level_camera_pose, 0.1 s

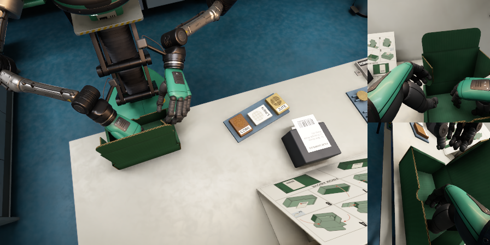R -183 697 241, -4 99 -14, 93 -1 -36, 34, tips 16 22 124, 21 71 125, 4 71 126, -13 72 121, -28 74 109. L -75 579 281, -38 78 -51, -48 30 82, 44, tips 15 -18 124, 21 -77 125, 4 -76 125, -12 -76 122, -28 -78 109. Base. Camera 1565, -2 92 40, 100 2 0
R454674310496599486593499464034t500500500i500500500m500500500r500500500l500500500 L481645320462578449452530582044t500500500i500500500m500500500r500500500l500500500 B500500500

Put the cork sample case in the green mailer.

R454678310494599487593501464040t500498501i502509501 L488645325454580461462522590043i500501500m500501500
